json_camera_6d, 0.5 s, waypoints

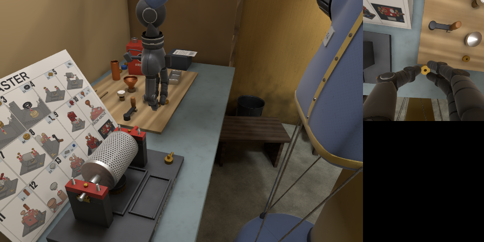R -79 -61 789, -1 81 58, 20 -57 80, 12, tips 0 -17 176, 15 17 177, -15 18 178. Camera 1293, 3 -84 -55
{"arm": {"position": [-0.079, -0.061, 0.789], "rotation": [-0.979, -0.125, 0.159, 0.202, -0.568, 0.798], "gripper": 0.012, "thumb": [0.000, -0.017, 0.176], "index": [0.015, 0.017, 0.177], "middle": [-0.015, 0.018, 0.178]}}

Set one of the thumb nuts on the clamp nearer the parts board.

{"arm": {"position": [-0.089, -0.048, 0.707], "rotation": [-0.900, 0.220, -0.376, -0.434, -0.530, 0.729], "gripper": 0.000, "thumb": [0.000, -0.011, 0.174], "index": [0.015, 0.013, 0.176], "middle": [-0.015, 0.012, 0.176]}}
